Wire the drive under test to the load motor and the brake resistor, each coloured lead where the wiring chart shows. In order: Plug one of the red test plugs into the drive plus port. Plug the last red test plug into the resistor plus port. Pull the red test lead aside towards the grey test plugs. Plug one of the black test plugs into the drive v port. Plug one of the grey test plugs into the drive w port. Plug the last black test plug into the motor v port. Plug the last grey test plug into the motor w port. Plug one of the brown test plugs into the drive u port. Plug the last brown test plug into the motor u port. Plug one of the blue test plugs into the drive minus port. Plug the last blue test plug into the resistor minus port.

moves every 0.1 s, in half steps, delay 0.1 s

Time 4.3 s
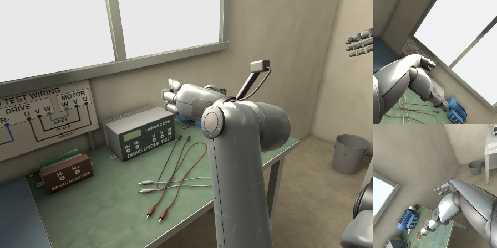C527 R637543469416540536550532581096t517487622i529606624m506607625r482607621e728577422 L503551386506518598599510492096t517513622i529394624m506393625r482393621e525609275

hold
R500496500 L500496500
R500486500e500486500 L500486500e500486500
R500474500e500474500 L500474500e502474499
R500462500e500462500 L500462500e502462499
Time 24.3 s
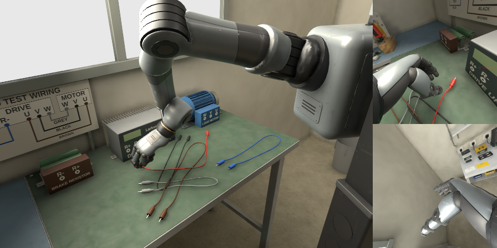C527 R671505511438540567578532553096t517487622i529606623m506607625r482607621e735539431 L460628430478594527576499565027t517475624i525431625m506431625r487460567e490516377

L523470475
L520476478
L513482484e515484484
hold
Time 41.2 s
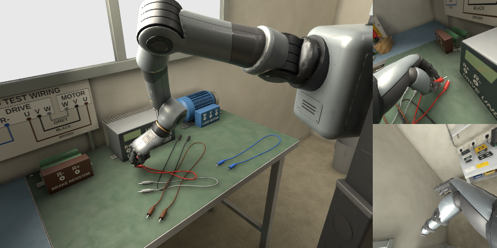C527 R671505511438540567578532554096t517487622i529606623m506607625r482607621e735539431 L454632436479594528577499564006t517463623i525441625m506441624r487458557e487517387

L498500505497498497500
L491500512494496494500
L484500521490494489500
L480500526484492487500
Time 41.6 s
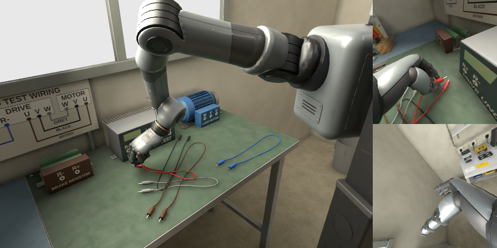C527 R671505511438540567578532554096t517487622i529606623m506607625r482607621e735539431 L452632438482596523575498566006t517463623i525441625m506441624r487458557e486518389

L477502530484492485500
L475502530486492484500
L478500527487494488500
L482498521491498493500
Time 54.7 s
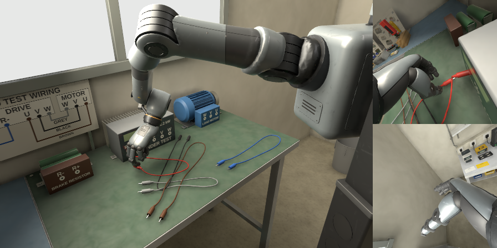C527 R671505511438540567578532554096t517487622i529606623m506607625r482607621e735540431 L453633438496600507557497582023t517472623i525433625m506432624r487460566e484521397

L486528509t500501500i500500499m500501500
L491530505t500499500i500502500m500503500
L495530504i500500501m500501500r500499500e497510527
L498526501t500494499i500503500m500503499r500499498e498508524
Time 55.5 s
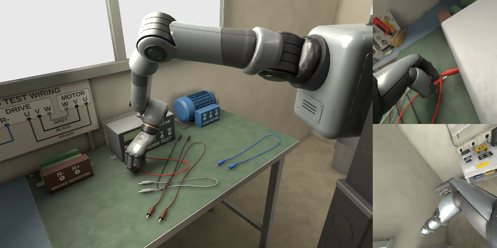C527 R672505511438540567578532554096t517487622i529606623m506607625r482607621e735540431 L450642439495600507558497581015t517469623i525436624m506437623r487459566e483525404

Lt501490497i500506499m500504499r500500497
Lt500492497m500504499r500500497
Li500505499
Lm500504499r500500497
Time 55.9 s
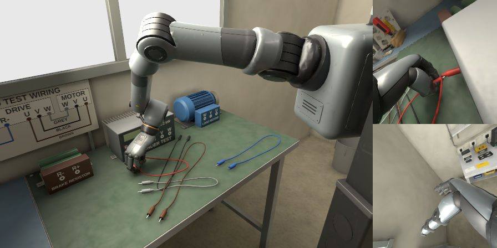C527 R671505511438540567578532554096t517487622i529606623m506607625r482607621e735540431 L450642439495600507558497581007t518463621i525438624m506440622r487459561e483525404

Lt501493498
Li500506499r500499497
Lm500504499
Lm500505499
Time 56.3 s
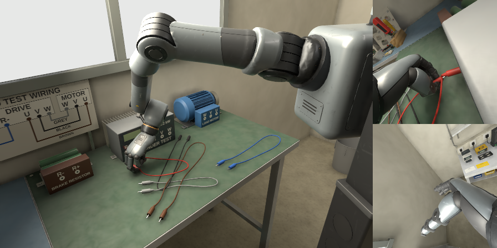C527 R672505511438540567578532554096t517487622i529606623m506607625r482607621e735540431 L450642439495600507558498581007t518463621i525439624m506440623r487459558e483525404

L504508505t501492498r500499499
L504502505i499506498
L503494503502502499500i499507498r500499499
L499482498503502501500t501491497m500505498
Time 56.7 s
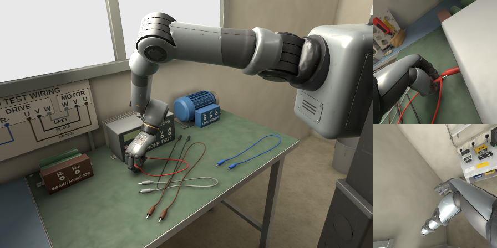C527 R671505511438540567578532553096t517487622i529606623m506607625r482607621e735540431 L450642439495600507559497581006t518463622i525440624m506441623r486458557e483525404

L493464488503502508500t501492498i500505499m500504499
L487450475505504515500t501495498i500504499m500503499
L472446457506508521500
L456450437504512524500t501494498m500504499
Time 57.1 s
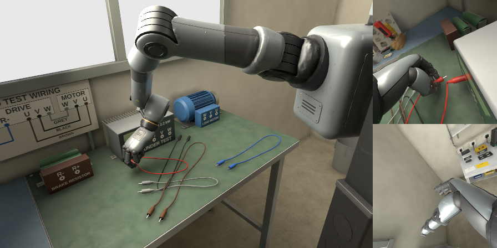C527 R671505511438540567578532553096t517487622i529606623m506607625r482607621e735539431 L446632434486598511562500578007t518464622i525440624m506441623r486457556e485520393

L438464423504514522500
L427476416504516518500
L418490415506516511500e522484449
L416504420508516504500t500491498i500505499e516492467
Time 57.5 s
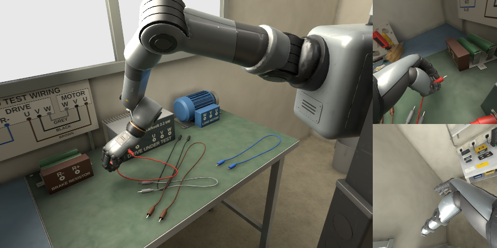C527 R671505511438540567578532554096t517487622i529606623m506607625r482607621e735540431 L428627415475595518571505570007t518464622i525440624m506442624r486457556e489515380

L421516440511514500500t500492498e503502490
L429520458512512498500t500491497m500504498
L450518480510508498500t501489497i500506498m500505498
L471512491506504500500t501488496
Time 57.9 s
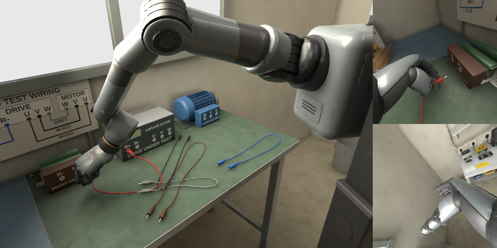C527 R671505511438540567578532554096t517487622i529606623m506607625r482607621e735540431 L416630408478594526576500565006t517464622i525440624m506442624r486457556e489516380

L487506498i499507497m500506497
L494502500t501493498i500505498m500504498
Li500505499
hold
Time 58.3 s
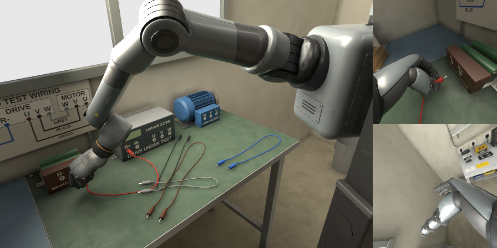C527 R671505511438540567578532554096t517487622i529606623m506607625r482607621e735540431 L414631408478594527576499565006t517464623i525441624m506442623r486457556e488516382

hold
L497500503497500497500
L496500506494500494500
L491502512488498490500
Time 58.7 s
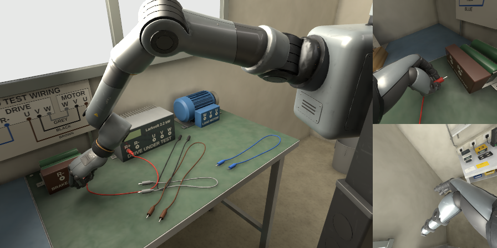C527 R671505511438540567578532554096t517487622i529606623m506607625r482607621e735540431 L414631409481595524576499565006t517464623i525441625m506442623r486457556e488517383

L487502516484496485500
L483502519483496483500
L484502521484496485500t501490497m500505498
L484500521487498488500t501491497
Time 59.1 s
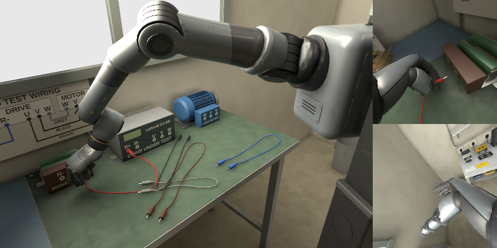C527 R671505511438540567578532554096t517487622i529606623m506607625r482607621e735540431 L411632412491599513574498567006t517464623i525441625m506442623r486457556e485520389

L483498519491500493500
L485498516494500496500
L488500515
L488500513
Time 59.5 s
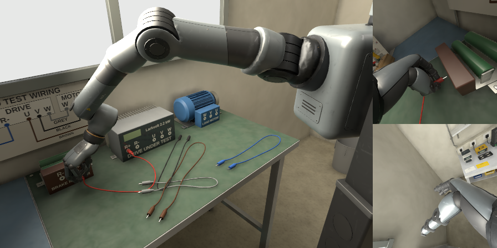C527 R671505511438540567578532554096t517487622i529606623m506607625r482607621e735540431 L408632415495600508574498567006t517464623i525441625m506442623r486457556e484522394

L490500512
L493500509
L496500508500500500500
L496498506t501490497i500506498
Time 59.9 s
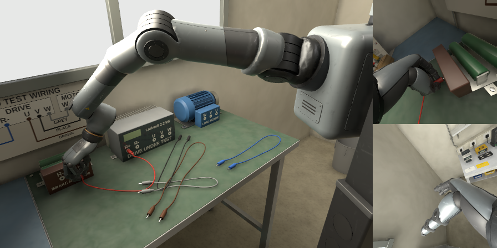C527 R671505511438540567578532554096t517487622i529606623m506607625r482607621e735540431 L407632417495600508574499568006t517464623i525441625m506442624r486457556e483523396

Lt502488497i500507498m500506498
Lt502487496
Lm500507497
hold
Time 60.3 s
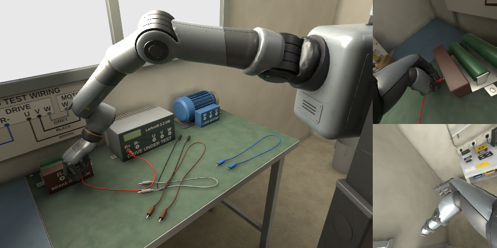C527 R671505511438540567578532554096t517487622i529606623m506607625r482607621e735540431 L407632417495600507574499568005t517464623i525441625m506442624r486457556e483523396

hold
L498500505t503479492i499511496m500510495r500500501
L496500508t504473488i499514494m500513493
L496500512
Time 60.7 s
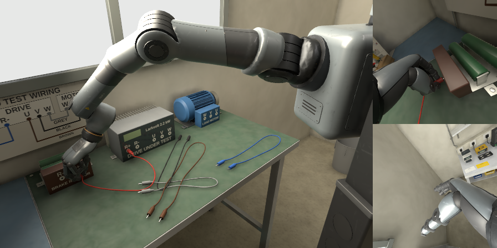C527 R671505511438540567578532554096t517487622i529606623m506607625r482607621e735540431 L407632417495600507574499568004t517463623i525442625m506442624r486457557e483524397

L493500515t505473488i499515494m500515493
L492500518m500515492r500500499
L490504514501500497500t503486494i499509497m500505499
L491506512505500492500t502491496i499507498m500502500r500500501
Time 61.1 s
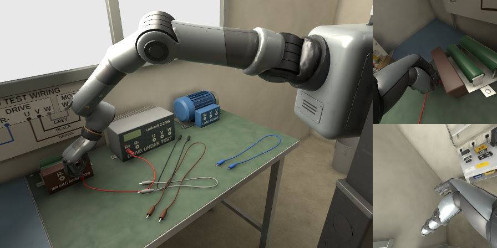C527 R672505511438540567578532554096t517487622i529606623m506607625r482607621e735540431 L405631419495600508574498568000t517454620i524445623m506450621r486457556e483524398

L492506507510502488500t500509503i500496501m500498503r500503510
L491506505513502484500t500504502i500499500m500496502
L493506505515500484500t500501501i500501500m500497502r500501506
L495506504508500493500t500497500r500499500
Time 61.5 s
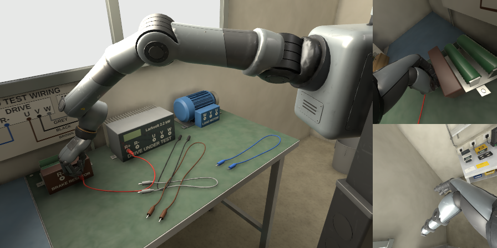C527 R672505511438540567578532554096t517487622i529606623m506607625r482607621e735540431 L404631420506598517572484567000t518458622i524444624m506450621r487460565e483525398

L498506505499502503500t500496499m500498502r500499498
L501506508491502512500t500497499
L502506510487500516500
L501506508488500515500
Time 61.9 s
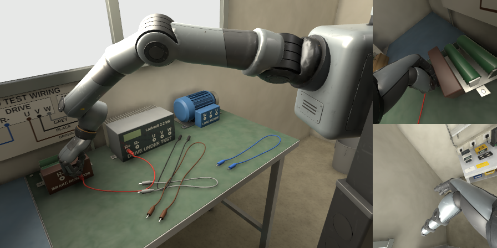C527 R672505511438540567578532554096t517487622i529606623m506607625r482607621e735540431 L404631420498600510574495568000t518458622i524444624m506450622r487459564e483525398

L499506509493500509500i500502499
hold
hold
L498506505501502502500
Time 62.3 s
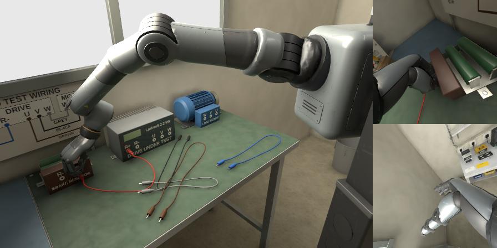C527 R672505511438540567578532554096t517487622i529606623m506607625r482607621e735540431 L404631420495600508573498568000t518458622i524445624m506450622r487459564e483525399

hold
hold
L499506504
L501506502
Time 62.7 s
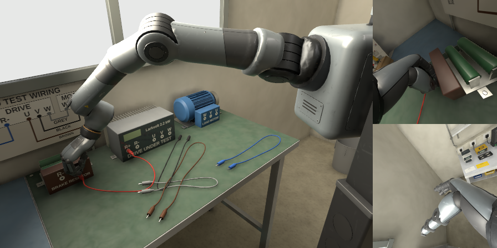C527 R672505511438540567578532554096t517487622i529606623m506607625r482607621e735540431 L404631420495600508574499567000t518458622i524444624m506450622r487459564e483525399

L503506497t500502500i500499500m500494502
L506504494t499509501i501494501m500489503r500501502
Lt499513501i501491501m500485503r500501503
L504504494t499512501i501491500m500485503
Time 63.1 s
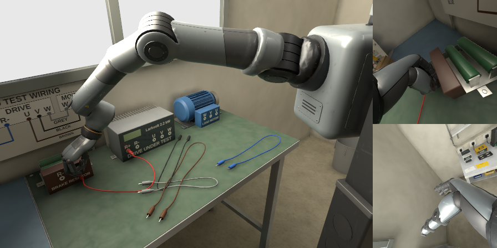C527 R672505511438540567578532553096t517487622i529606623m506607625r482607621e735540431 L405631420495600508574499567006t517465623i525439625m506445622r487460565e483524398

R499498498 Li501494500m500486503
R497498499 L500504494500496500500i500498500m500491502
L503504490500490500500m500499500
L510504488501482502500m500502500
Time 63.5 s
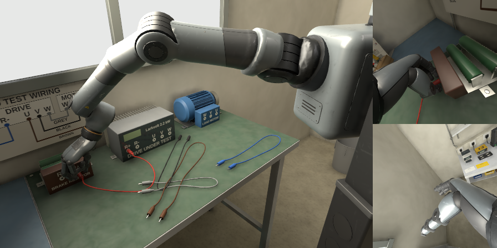C527 R671505511438540567578532553096t517487622i529606623m506607625r482607621e735539431 L406632418494600508572499570022t516472623i525434624m506432625r487460567e483524398

L516506486503472503500m500503500
L519508482504468505500t500497500i500502500m500502500
L515508484503472503500t500496500i500504500m500505500
L509506488501482502500t500496500i500504500m500505500
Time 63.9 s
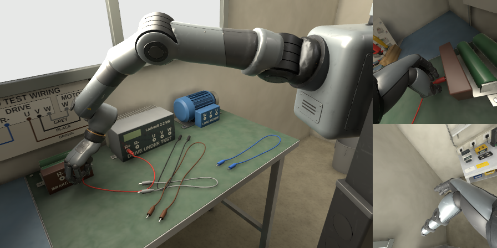C527 R671505511438540567578532554096t517487622i529606623m506607625r482607621e735539431 L409633415490599509556498583018t516470623i525436625m506435625r487460567e483525398

L504502494501490502500t500496500i500505500m500505500
Lt500496500i500505500m500505500
L502500499500500500500t500501500i500505500m500505500
L500500500i500505500m500506500
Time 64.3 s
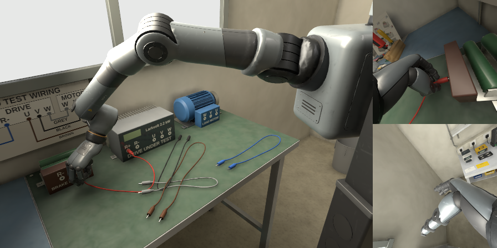C527 R671505511438540567578532554096t517487622i529606623m506607625r482607621e735539431 L409634414489599508552499585009t516467624i525442625m506441625r487460567e483525398

Li500505500m500506499
Li500505500m500507499
L499500503i499506500m500507499
L499498504i500501500m500506499
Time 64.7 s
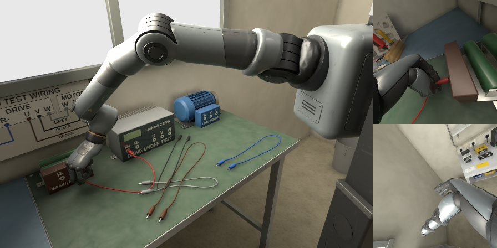C527 R671505511438540567578532554096t517487622i529606623m506607625r482607621e735539431 L409634414489599508552499585006t516470624i524447626m506447626r487460567e483525398

L496498508t501498500i500501499
L492498514t502485496i499509496m500507496r500500499
L490500519t504472491i499515494m500513493r500500497
L489500521502500499500t506463484i498519491m500517490
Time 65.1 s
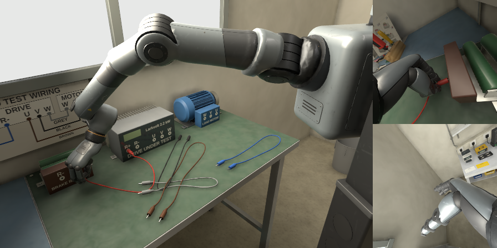C527 R671505511438540567578532554096t517487622i529606623m506607625r482607621e735539431 L409633415489599507552499585002t514468623i524449625m506451624r487460565e483525399

R499500503 L488498526503500497500r500500497
L486500526507502495500i498520491m500515491r500500497
L486500526514502491500r500500497
R498502505 L486498526517500488500i498522490r500500497
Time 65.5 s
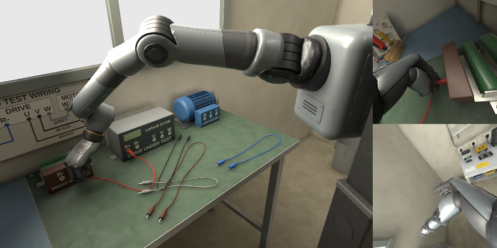C527 R672504510437540567578532554096t517487622i529606623m506607625r482607621e735540432 L408633415494599510552494585000t513465623i524447626m506451624r487460562e482526399

R498502505 L487500528514500491500
Lt508467486r500499497
L490500531499502509500
L492500531493502515500
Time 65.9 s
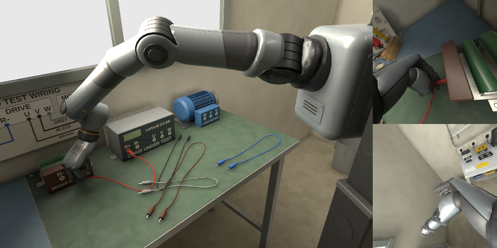C527 R672504510437539567578532554096t517487622i529606623m506607625r482607621e735540432 L408633415497599512552491585000t512464623i524446626m506450625r487459558e482527399

L492500531495502515500t508467485i498523489m500517490r500499499
L489502529498500511500
L489502529500500506500
Lr500499499
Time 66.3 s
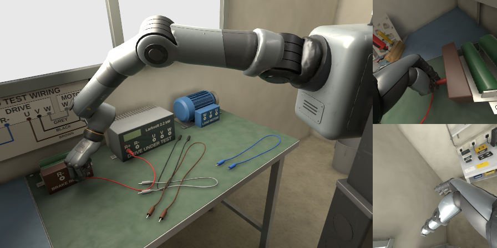C527 R672504510437539567578532554096t517487622i529606623m506607625r482607621e735540432 L408633415490599507552500586000t512464623i524446626m506450625r487458557e482527401

hold
hold
L492500524
L494502519
L500502511
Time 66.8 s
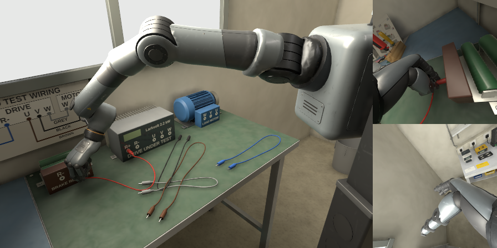C527 R672504510438540567578532554096t517487622i529606623m506607625r482607621e735540432 L408633415490599507552500586000t512464623i524446626m506450625r486457556e482526400

L504500505t508469486i498524490
L507500502t507477490i499516493m500510493r500501502
R499502503 L506502500t505494498i500501498m500496498r500501505
R499500503 L506502500t504507500i501490499m500485500r500503507
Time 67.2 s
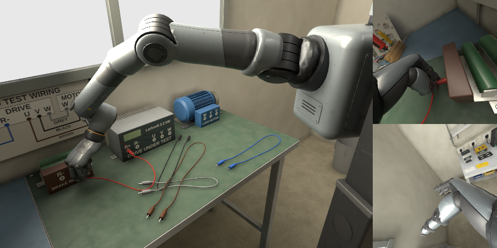C527 R671505511438540568578532553096t517487622i529606623m506607625r482607621e735540431 L408633415489599508553499585000t513463623i524445626m506449625r487458558e483525399

L504500501t504509501i501489499m500486500r500502507
R499500503 L501498497t503511501i501490498m500489499r500500506
L500500494t501505501m500495500r500499503
L501500491t500501500i500499500m500499500
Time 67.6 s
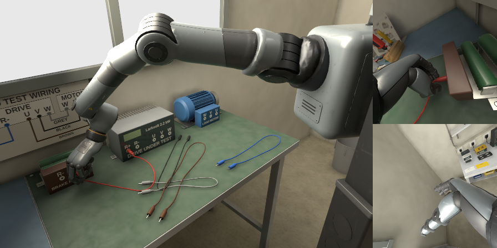C527 R671505511438540568578532553096t517487622i529606623m506607625r482607621e735539431 L409633415489599509553498585024t517473623i525433624m506433624r487460566e483525398

L504500492t499496500i500502500m500502500
L502498495t500494500i500503501m500505500
Lt500495500i500504500
Lt500496500i500504500m500504500
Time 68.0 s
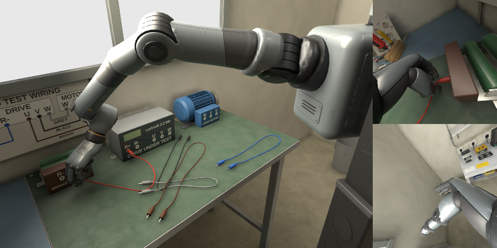C527 R671505511438540567578532553096t517487622i529606623m506607625r482607621e735539431 L409633414489599509553498585017t517469624i525435625m506436624r487459566e483524397

L501500502t500496500i499505500m500505500
R502500499 L501500504i500505500m500505500
Lt500496500i500505500m500505500
Lt500496500i500505500m500505500
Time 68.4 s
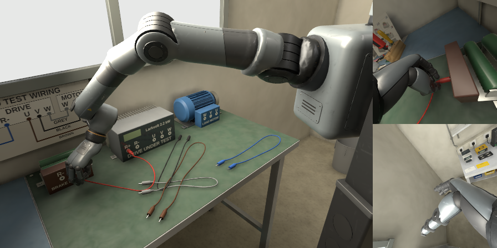C527 R671505511438540567578532554096t517487622i529606623m506607625r482607621e735539431 L410633414489599508553498585007t517464624i525440625m506442624r487459566e483524397

Lt500496500i500505500m500505500
L498500501t500496500m500505500
L497500503t501493498i500505499m500503499
L495500508t502479492i499512496m500509495r500500498
